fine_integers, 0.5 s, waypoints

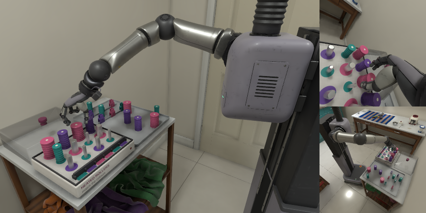R 604 6 147, 0 3 -100, 95 30 1, 46, tips 13 10 105, 20 68 105, 5 68 105, -8 34 55. Base. Camera 201 563 521, 17 -88 -45, -98 -19 1
60424,559,14721,-18485,-25187,-301,4569,1299,995,10454,1987,6799,10499,535,6849,10524,-812,3360,5459,0,0,0

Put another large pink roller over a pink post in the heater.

56513,-21649,13008,-20939,-23346,-9,4582,1305,982,10489,1981,6749,10492,531,6828,10549,-814,3350,5465,-12,12,-1
